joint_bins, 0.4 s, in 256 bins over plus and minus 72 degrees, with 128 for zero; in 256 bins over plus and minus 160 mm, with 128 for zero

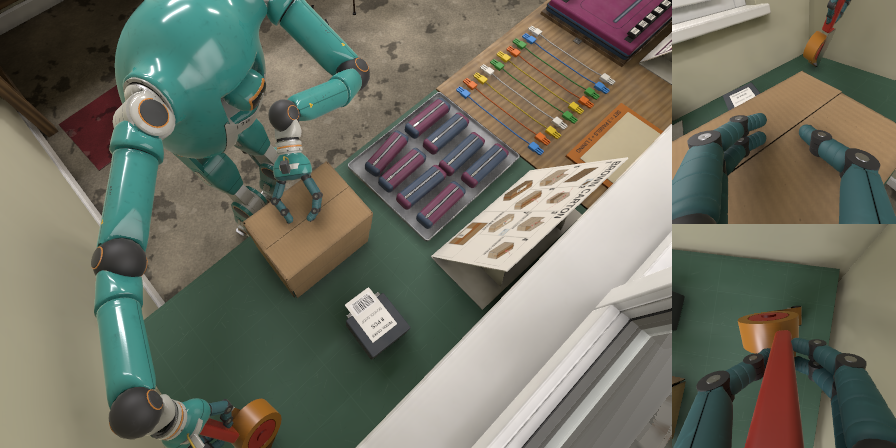R joints 67 79 -5 40 66 -91 69, 542 -695 210, 35 -2 -94, -14 -99 -3, 16, tips 0 -18 145, 12 15 146, -12 15 146. L joints 83 15 -56 113 22 -73 125, 444 -227 211, 53 -69 -49, -84 -51 -19, 35, tips 0 25 145, 12 -27 146, -12 -27 147. Torso joints 421. Base. Camera 722 -512 1096, -20 32 -93, 88 48 -2

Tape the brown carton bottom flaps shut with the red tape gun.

123 128 131 162 131 108 158 3 128 128 128 128 128 128 128 128 128 129 128 128 127 129 127 128 76 128 128 128 128 128 128 128 128 128 128 128 128 128
